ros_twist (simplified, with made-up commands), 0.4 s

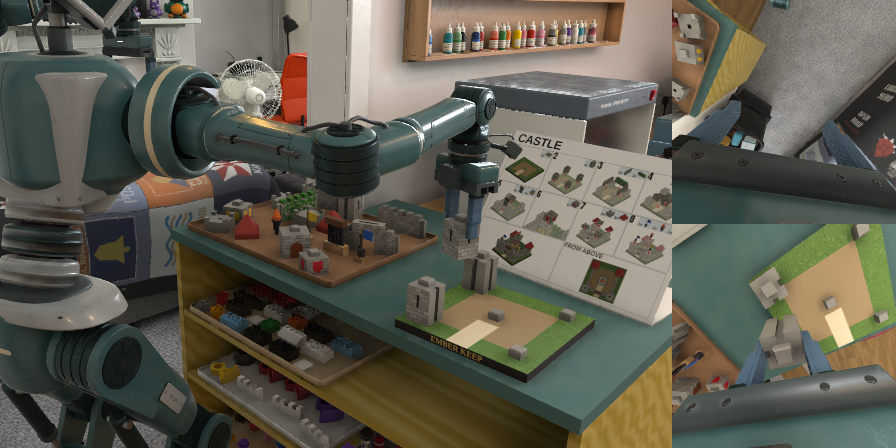R 247 -637 949, 1 0 -100, -62 -78 0, 44. L 478 233 1102, 0 0 -100, 0 100 0, 110. Base. Camera -820 -830 1322, 88 35 -33, 38 -93 2

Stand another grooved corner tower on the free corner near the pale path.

right_twist: {linear: {x: -0.180, y: -0.143, z: 0.000}, angular: {x: 0.00, y: -0.01, z: 0.33}}
right_gripper: {position: 0.037}
left_twist: {linear: {x: 0.000, y: 0.000, z: 0.000}, angular: {x: 0.00, y: 0.00, z: 0.00}}
left_gripper: {position: 0.110}
cmd_vel: {linear: {x: 0.000, y: 0.000}, angular: {z: 0.000}}
